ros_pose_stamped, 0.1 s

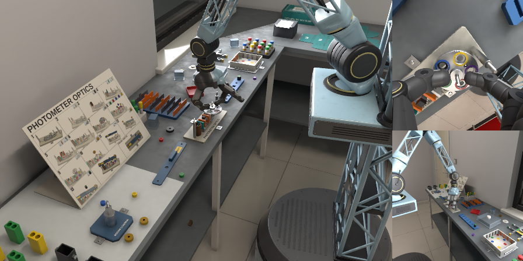R 546 -27 55, -9 -9 -99, -79 -60 13, 20, tips 0 -23 158, 30 117 163, 0 20 160, -30 118 163. Base. Camera 255 1297 888, 22 -79 -58, -97 -25 -1
pose: {position: {x: 0.5463, y: -0.0272, z: 0.0552}, orientation: {x: 0.894, y: -0.444, z: -0.023, w: 0.059}}
gripper: {position: 0.0198}
thumb: {thumb_x: 0.0000, thumb_y: -0.0229, thumb_z: 0.1579}
index: {index_x: 0.0303, index_y: 0.1170, index_z: 0.1628}
middle: {middle_x: 0.0000, middle_y: 0.0202, middle_z: 0.1600}
ring: {ring_x: -0.0303, ring_y: 0.1177, ring_z: 0.1631}
base: {forward: 0.0000, left: 0.0000, turn_left: 0.000}

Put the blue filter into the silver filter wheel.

pose: {position: {x: 0.5454, y: -0.0274, z: 0.0731}, orientation: {x: 0.894, y: -0.444, z: -0.023, w: 0.059}}
gripper: {position: 0.0201}
thumb: {thumb_x: 0.0000, thumb_y: -0.0227, thumb_z: 0.1580}
index: {index_x: 0.0303, index_y: 0.1236, index_z: 0.1582}
middle: {middle_x: 0.0000, middle_y: 0.0203, middle_z: 0.1599}
ring: {ring_x: -0.0303, ring_y: 0.1247, ring_z: 0.1571}
base: {forward: 0.0002, left: 0.0000, turn_left: -0.001}
